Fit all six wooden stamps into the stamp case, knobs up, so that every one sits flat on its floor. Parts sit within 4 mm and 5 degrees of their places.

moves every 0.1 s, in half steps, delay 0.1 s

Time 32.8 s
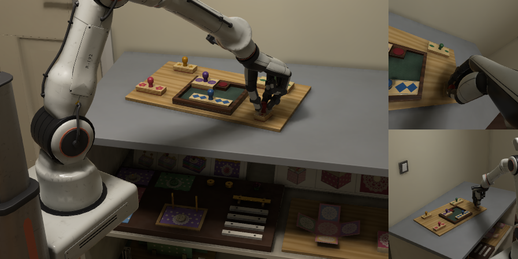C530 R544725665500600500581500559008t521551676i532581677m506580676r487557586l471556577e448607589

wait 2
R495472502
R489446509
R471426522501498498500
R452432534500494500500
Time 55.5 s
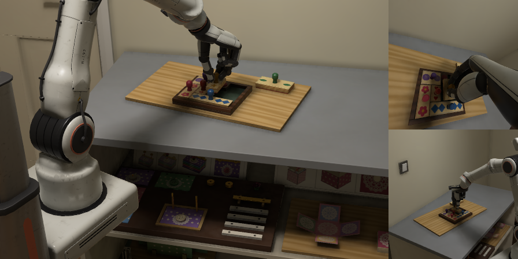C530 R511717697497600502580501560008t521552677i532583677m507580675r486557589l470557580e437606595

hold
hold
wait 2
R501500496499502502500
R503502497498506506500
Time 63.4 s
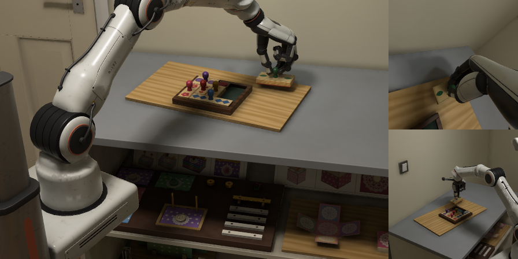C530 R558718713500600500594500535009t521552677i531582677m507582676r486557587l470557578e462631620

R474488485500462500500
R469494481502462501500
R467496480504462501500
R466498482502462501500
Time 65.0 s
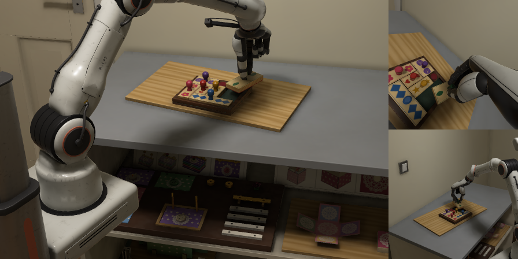C530 R531715700501600501506499600009t521552677i531582677m507582676r486557587l470557578e459617603

R466500482499462502500
R470504483499468504500
R479508487499478504500
R486506491499488504500
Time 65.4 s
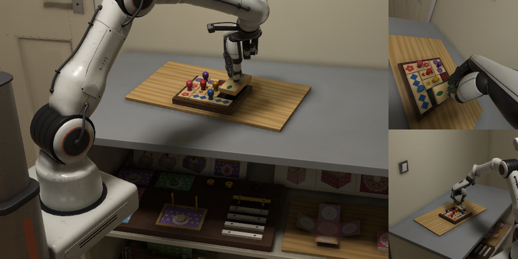C530 R525716697501600501481499598009t521552677i531582677m507582676r486557587l470557578e460618603

R491502495499494502500
hold
hold
R499500497
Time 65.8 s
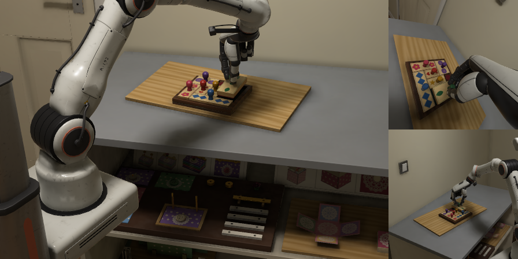C530 R523716696501600501477499597009t521552677i531582677m507582676r486557587l470557578e460618603

hold
hold
hold
R500498500497502501500
R500502500493502502500
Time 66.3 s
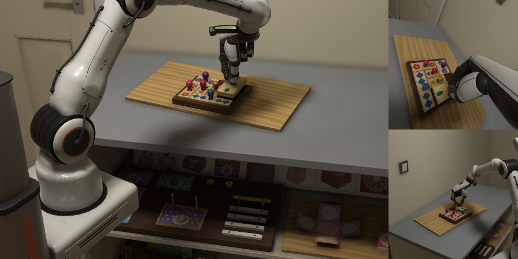C530 R524717696500600499477501597009t521552677i531582677m507582676r486557587l470557578e461618603

R500504500493502502500
R500506500
R500508500
R499510497
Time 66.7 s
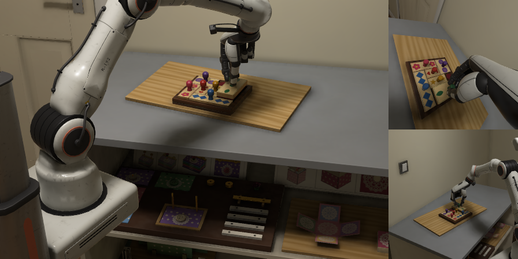C530 R524719696499600497478503598009t521552677i531582677m507582676r486557587l470557578e462620604

R499510497
R499508497
R498510499
R498508499
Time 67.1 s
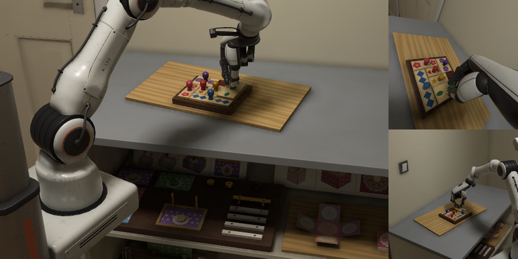C530 R524721696499600497478503598009t521552677i531582677m507582676r486557587l470557578e462620605

R499508497
R501504498
hold
hold
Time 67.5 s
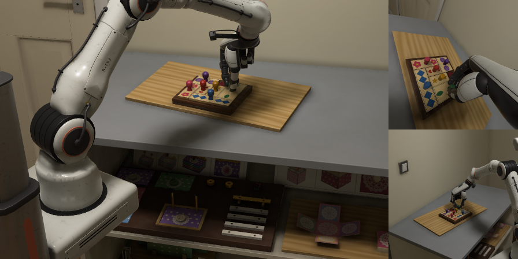C530 R524722696499600497478503598010t522551677i532583678m506583676r486557587l470557578e462620605

Rt501512497i499493498m500494498
Rt500505499i500497499m500498499
Rt500499500i500501500m500501500
Rt500499500i500501500m500501500
Rt500498500i499502500m500502500
Rt500498500i500502500m500502500
Rt500496500i500504500m500504500
hold
Rm500501500
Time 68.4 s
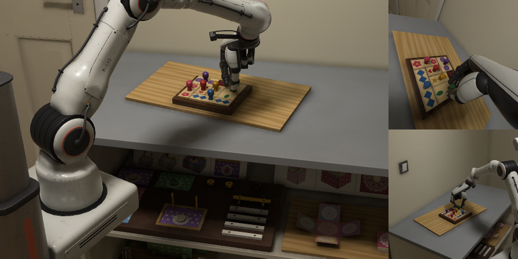C530 R524723696499600497478503598019t521547677i532588678m506587676r486557587l470557578e462621605

Rt500497500m501501501r500500503l500499502
Ri501500500m502500501l499500504
Rm502501501
Rr500500503l500500502
Ri501500500r500500503l501500502
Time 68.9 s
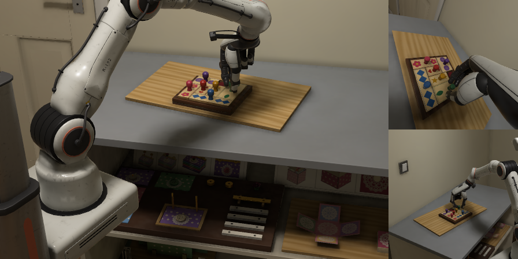C530 R524723696499600497478503598022t521544677i533588678m508588677r486557590l469557581e462620605

Rl501500502
R498496499t500498500i501502501m500503501r499501502
R498476499t500493500i500508501m500508501l500499502
R499450497t500488499i500513500m500513500
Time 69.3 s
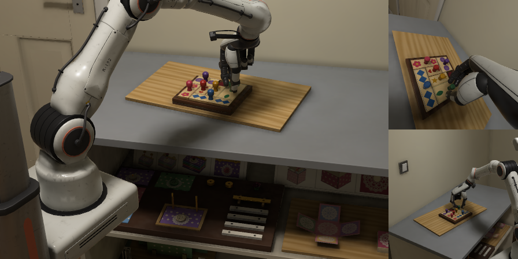C530 R523721696499600497478503597028t521542677i534591679m509591678r486557593l470556584e462620605

R494424492t500489500i500511500m500511500r500500501
R489410483
R477412469t500497500
R463420453
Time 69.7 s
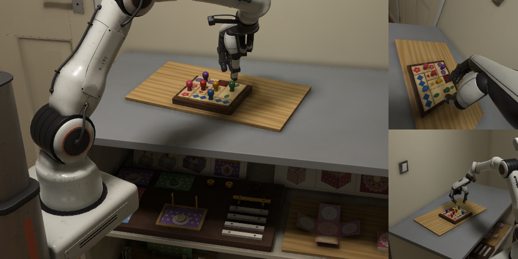C530 R522706694500600497478502598049t521531677i534602678m509602678r486557594l469555585e456614599

R451440439
R446456431
R446474431
R448484436
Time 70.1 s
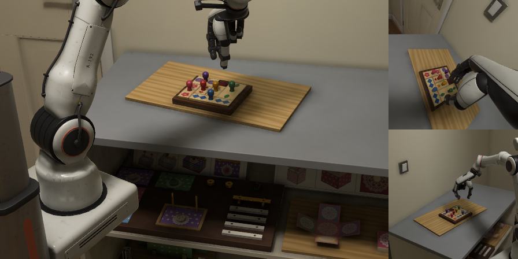C530 R512694681500600498478502598049t521531677i534602678m509602678r486557594l469555585e443605587

R459494446
R467498459
R483500477
hold
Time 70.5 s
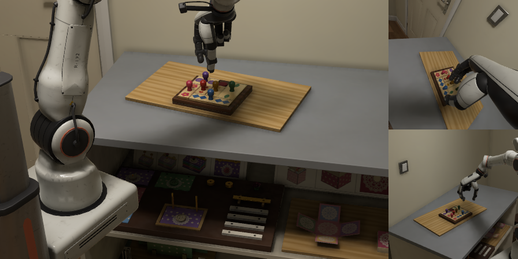C530 R503693671500600498478502598050t521531677i534602678m509602678r486557594l469555585e436602581

hold
hold
hold
hold
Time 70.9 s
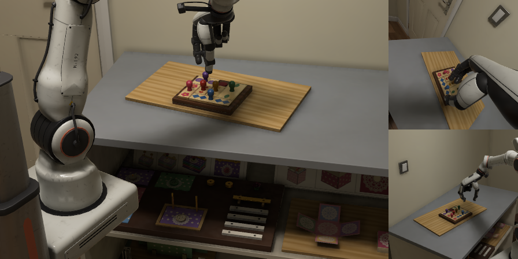C530 R503693671499600497478503598050t521531677i534602678m509602678r486557594l469555585e436602581

hold
hold
hold
hold
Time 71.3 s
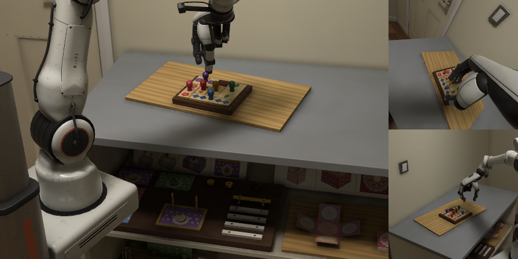C530 R503693671499600497478503598050t521531677i534602678m509602678r486557594l469555585e436602581

hold
hold
hold
hold
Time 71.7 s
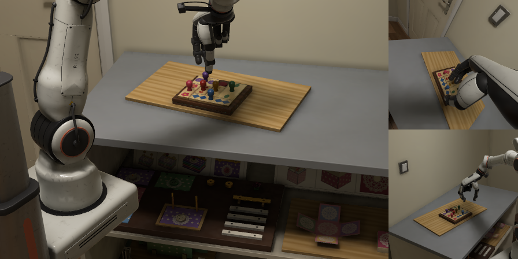C530 R503693671499600497478503598050t521531677i534602678m509602678r486557594l469555585e436602581

done
